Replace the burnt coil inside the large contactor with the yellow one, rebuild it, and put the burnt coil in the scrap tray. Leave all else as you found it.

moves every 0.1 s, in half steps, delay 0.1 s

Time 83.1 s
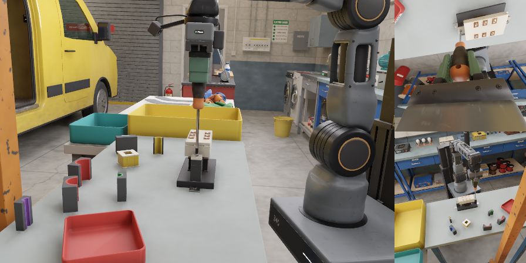C512 R502515436499600499496501600031e586474450

R500506500500384500500
R500506500500386500500
R497506500500386500500
R500506500500386500500
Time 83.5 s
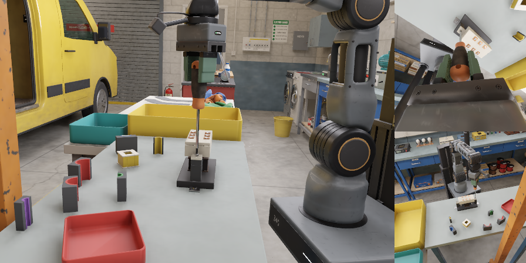C512 R502515436500600499423500564031e586474450

R500506500500386500500
R500506500500386500500
R499506501500386500500
R499506501499386499500
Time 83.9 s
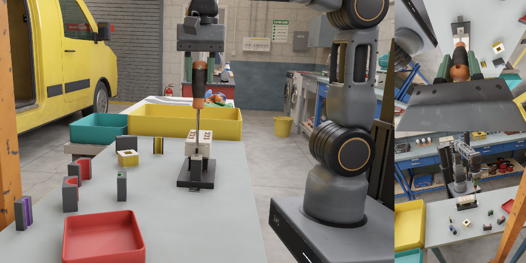C512 R502515436500600499403500477031e585474450

R500506500500386500500
R500506500500384500500
R500506500500386500500
R499506501499394499500
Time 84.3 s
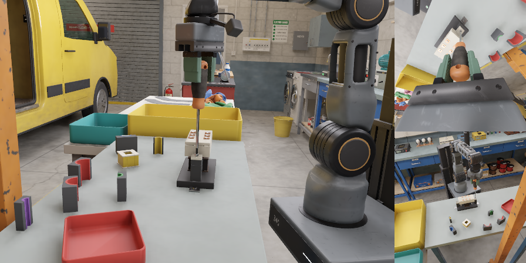C512 R503515436501600500442500418031e585474450

R500506500499408499500
R500506500500444500500
R500506500500478500500
hold
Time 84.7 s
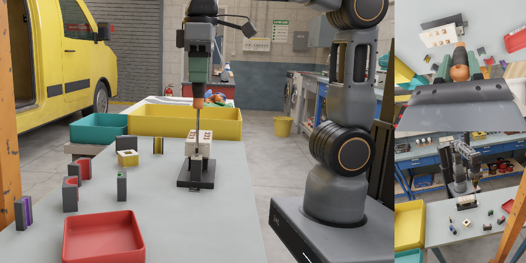C512 R503515436500600500492500400031e585474450

hold
R499494499
R499484499500506500500
R500484500500538500500
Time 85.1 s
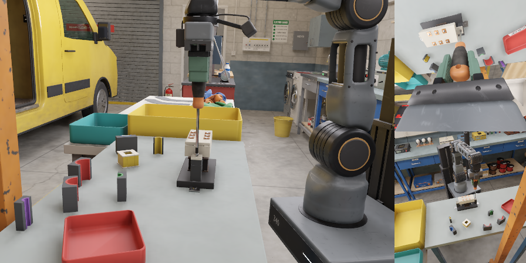C512 R502515436501600500492500400031e585474449

R500494500500572500500
R500500500501596499500
R500500500501608499500
R500498500500612500500
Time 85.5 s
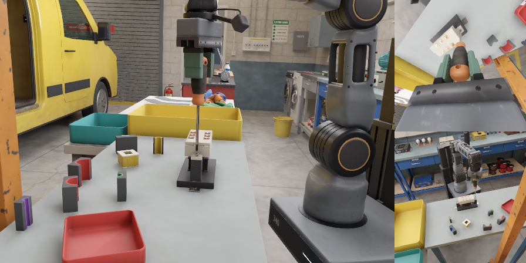C512 R502513436501600500441501419031e585474449

R500500500500612500500
R500500500501612499500
R500500500503612500500
R500500500503612500500
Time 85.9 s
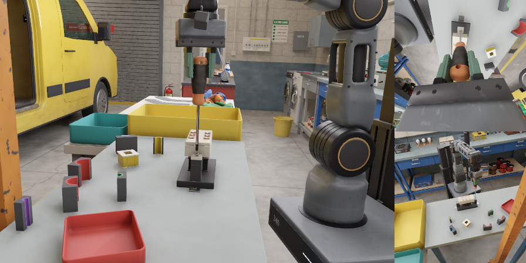C512 R502513436501600499401501489031e585474449

R500500500500612500500
R500498500500612500500
R500498500500614500500
R500500500500612500500
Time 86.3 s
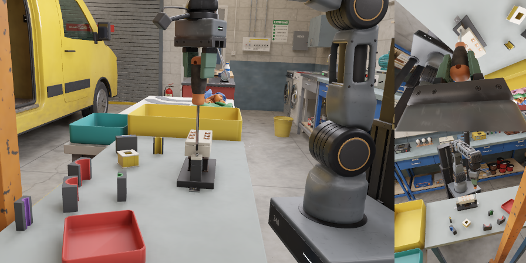C512 R502513436500600499424500565031e585474450

R499500501500612500500
R499500501501612499500
R500498500501612499500
R500500500503612500500
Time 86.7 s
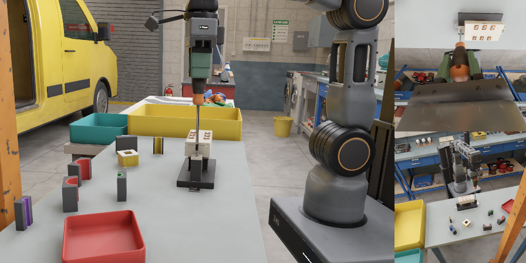C512 R502513436500600499497501600031e585474450

R500500500501612501500
R500500500500614500500
R500498500500614500500
R500498500500614500500
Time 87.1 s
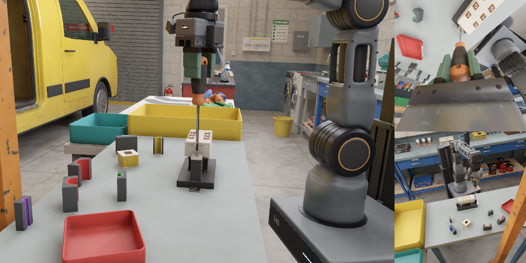C512 R502513436499600500571500570031e586474450

R500500500500612500500
R501500501500604500500
R500500500501590499500
R500500500501556499500
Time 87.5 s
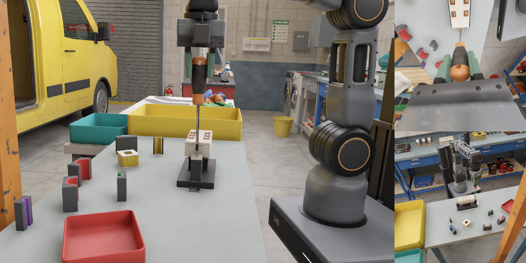C512 R502513436500600500600500499031e585474450

R500500500
hold
hold
R500512500
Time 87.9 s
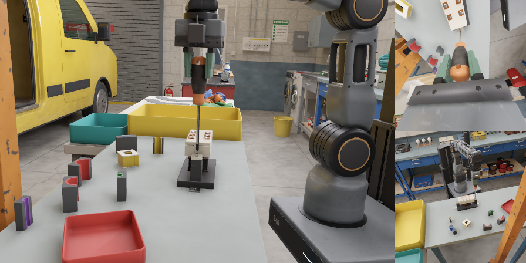C512 R502513436500600501598500483031e585474449

R500520500500494500500
R500516500500464500500
R500508500500428500500
R500506500500402500500
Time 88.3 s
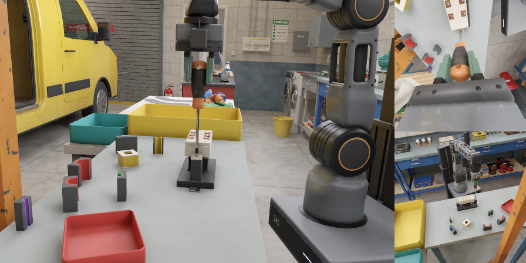C512 R502515436499600501600501509031e586474450

R500506500500390500500
R499506501500386500500
R497506500499386499500
R497506500500386500500
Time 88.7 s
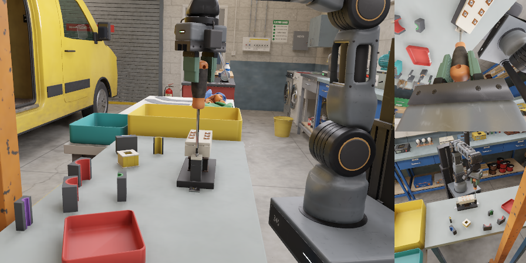C512 R502515436499600500563501578031e586474450

R500506500500386500500
R500506500500386500500
R500506500500386500500
R499506499500384500500
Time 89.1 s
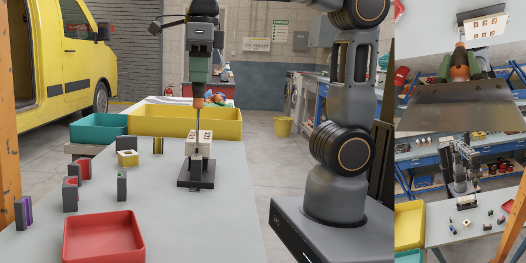C512 R502515436499600499485500599031e586474450

R499506499500386500500
R497506500500386500500
R499506501500386500500
R500506500500386500500
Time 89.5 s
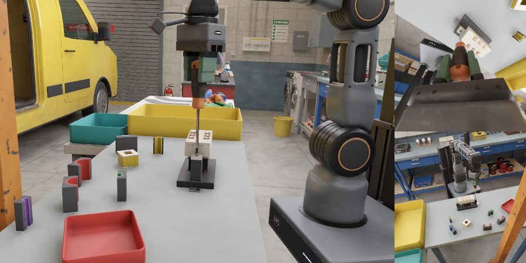C512 R502515436499600499423500564031e586474450

R500506500500386500500
R500506500500386500500
R499506501499386499500
R499506501499386499500
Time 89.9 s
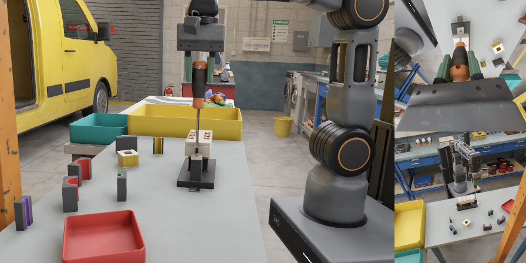C512 R502515436500600499403500477031e585474450

R500506500500386500500
R500506500500386500500
R500506500500386500500
R499506501499394499500
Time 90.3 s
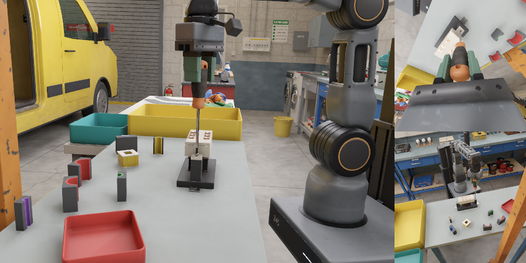C512 R502515436501600500442500419031e585474450

R500506500500408500500
R500506500500442500500
hold
hold
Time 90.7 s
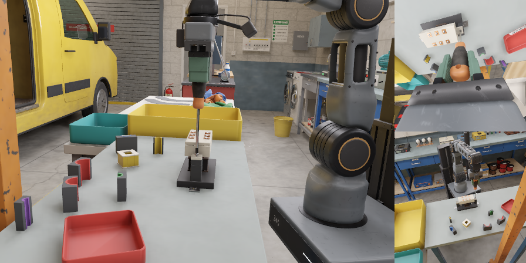C512 R503515436500600500492500400031e585474450

hold
R499494499
R499484499500506500500
R500484500500536500500
R500492500500572500500
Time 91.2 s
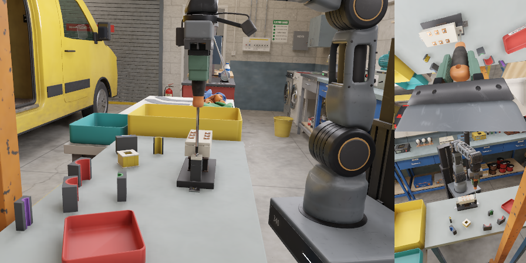C512 R502514436501600500491500400031e585474449

R499500501501598499500
R500500500501608499500
R500500500500612500500
R500500500500612500500
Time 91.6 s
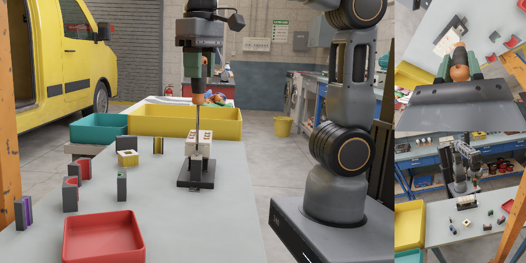C512 R502513436501600500433501426031e585474449

R500500500500612500500
R500500500501612499500
R500500500501612499500
R500500500501612499500
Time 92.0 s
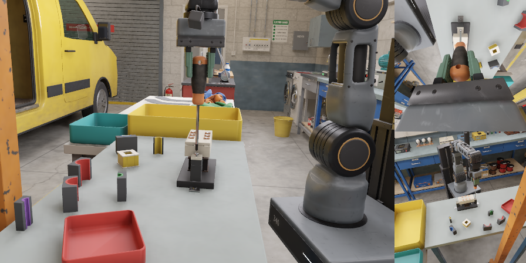C512 R502513436500600499400500499031e585474450

R500498500501612501500
R500498500501612501500
R500500500500612500500
R500500500500614500500
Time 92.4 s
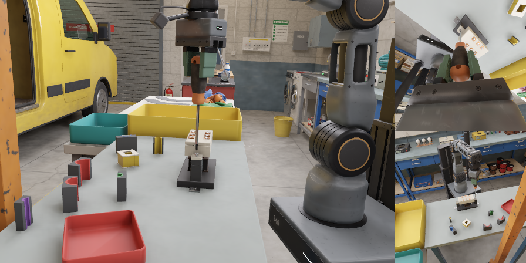C512 R502513436499600499431500573031e586474450

R499498501501614499500
R500498500501614499500
R500500500500612500500
R500500500500612500500
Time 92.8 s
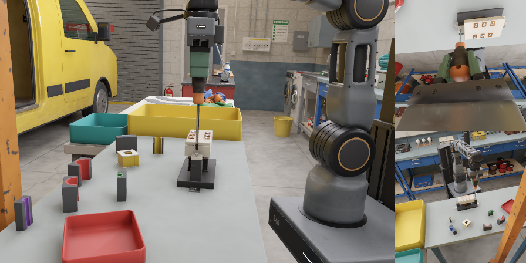C512 R502513436499600500518500598031e586474450

R500500500500612500500
R500500500501612501500
R501500501503612500500
R500498500500612500500
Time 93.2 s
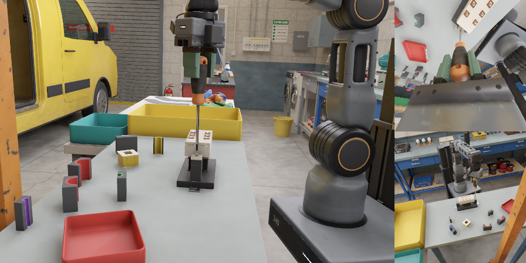C512 R502513436499600501578500562031e586474450

R499500501500606500500
R500500500500592500500
R500500500500556500500
hold
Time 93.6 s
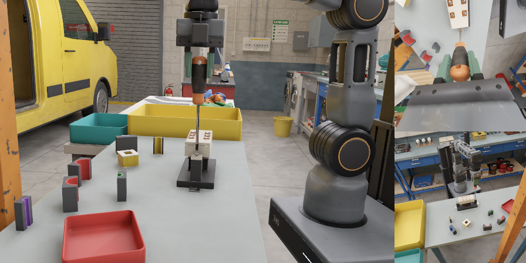C512 R502513436500600501600500491031e585474450

hold
hold
R500510500501500499500
R501520501501494499500
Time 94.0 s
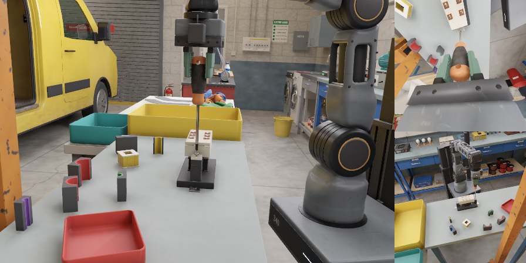C512 R502513436500600501599501483031e585474450

R500518500500462500500
R500508500500428500500
R500506500500402500500
R500506500499392499500
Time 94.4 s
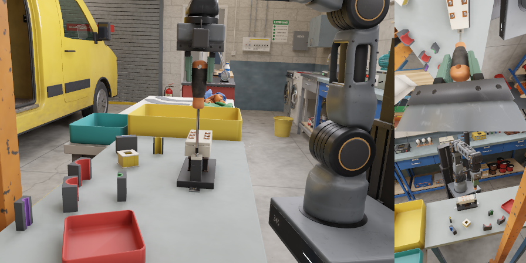C512 R502515436499600501600501509031e586474450

R500506500499386499500
R499506499500386500500
R500506500500386500500
R499506501500386500500
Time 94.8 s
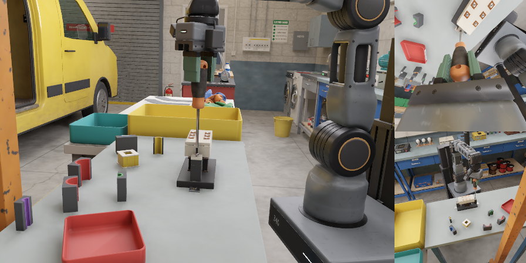C512 R502515436499600501562501578031e586474450

R499506501500386500500
R497506500500386500500
R499506499500386500500
R499506499500386500500
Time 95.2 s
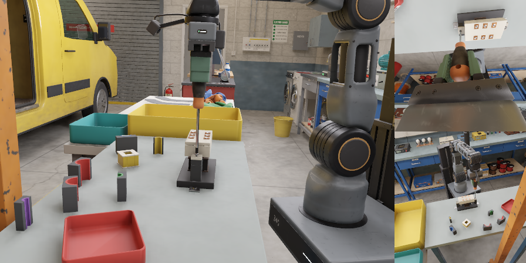C512 R502515436498600499485501599031e586474450

R500506500500386500500
R500506500500386500500
R500506500500384500500
R499506501500386500500
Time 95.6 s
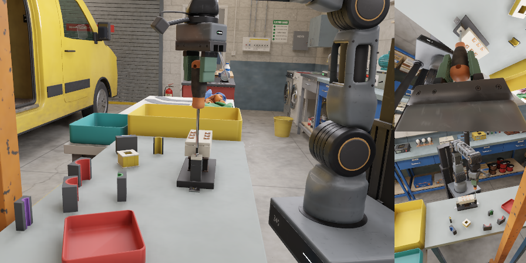C512 R502515436499600499417500556031e586474450

R499506501500386500500
R499506499500386500500
R499506499500386500500
R500506500500386500500
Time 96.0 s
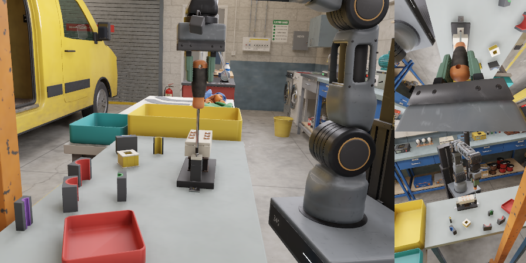C512 R502515436500600499403500477031e585474450

R499506501497386500500
R500506500499386499500
R499506499500394500500
R500506500500408500500
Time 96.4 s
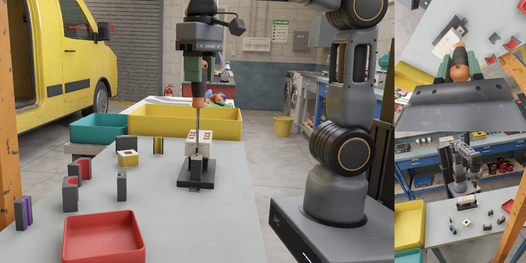C512 R502515436501600500460500409031e585474449

R500506500499442499500
hold
R500506500
hold
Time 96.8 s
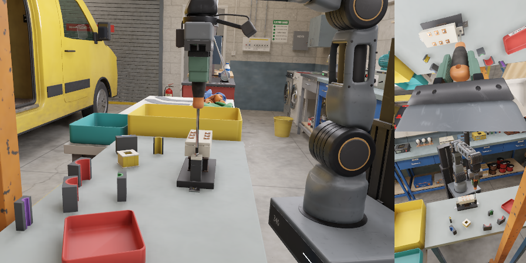C512 R502515436501600500492500400031e585474449

R500504500
R500494500
R500484500500506500500
R500484500500536500500
R500492500500572500500
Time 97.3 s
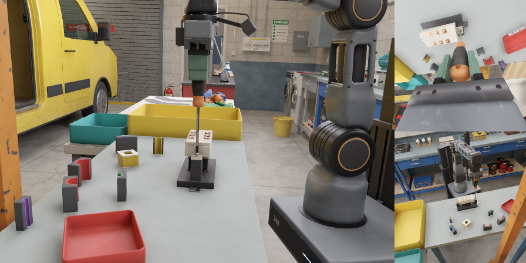C512 R502514436501600500491500400031e585474449

R500500500500598500500
R500500500500608500500
R500500500501612499500
R499500499501612499500
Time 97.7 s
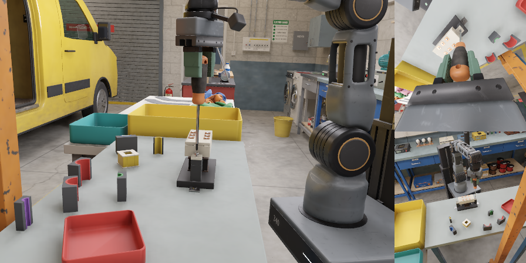C512 R502513436501600499433500426031e585474450

R500500500503612500500
R500500500501612501500
R500500500500612500500
R500498500500612500500
